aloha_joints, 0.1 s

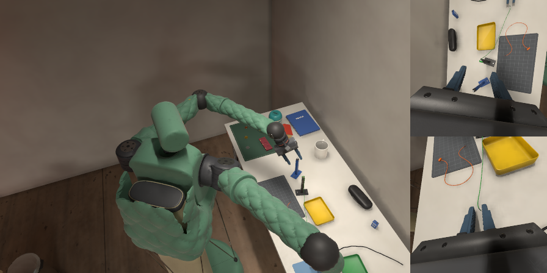R joints 62 131 -135 117 9 32 -152, 71 -667 23, 63 37 -68, 50 -87 0, 16. L joints 84 -15 -90 100 -102 62 -44, 392 -514 282, -11 -50 -86, -36 82 -44, 55. Torso joints 799. Camera -723 -627 1695, 60 33 -73, 33 -93 -15
[1.473, -0.256, -1.571, 1.741, -1.788, 1.079, -0.773, 0.50, 1.081, 2.291, -2.356, 2.043, 0.157, 0.560, -2.651, 0.15, 0.799]

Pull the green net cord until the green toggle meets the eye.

[1.473, -0.255, -1.571, 1.741, -1.788, 1.079, -0.773, 0.50, 1.078, 2.292, -2.353, 2.045, 0.157, 0.560, -2.649, 0.25, 0.799]
